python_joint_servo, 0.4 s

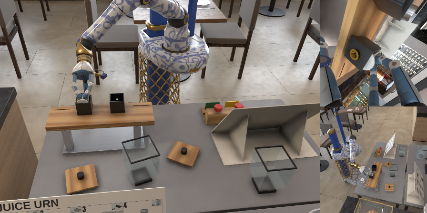R joints 58 52 -26 87 104 63 -126, 409 -576 219, 85 -25 -46, 44 -14 89, 67, tips 0 -110 130, 6 4 146, -7 4 146. Torso joints 528. Base. Camera 1359 -664 891, -72 32 -62, 39 92 3
arm.servo_j([1.016, 0.907, -0.450, 1.513, 1.810, 1.103, -2.192])
arm.gripper.move(0.067)
arm.move_thumb(0.000, -0.110, 0.130)
arm.move_index(0.006, 0.004, 0.146)
arm.move_middle(-0.007, 0.004, 0.146)
torso.move(0.528)
base.move(0.000, 0.000, 0.000)

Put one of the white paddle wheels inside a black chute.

arm.servo_j([1.021, 0.926, -0.442, 1.514, 1.824, 1.102, -2.215])
arm.gripper.move(0.066)
arm.move_thumb(0.000, -0.110, 0.131)
arm.move_index(-0.006, 0.003, 0.140)
arm.move_middle(0.005, 0.002, 0.140)
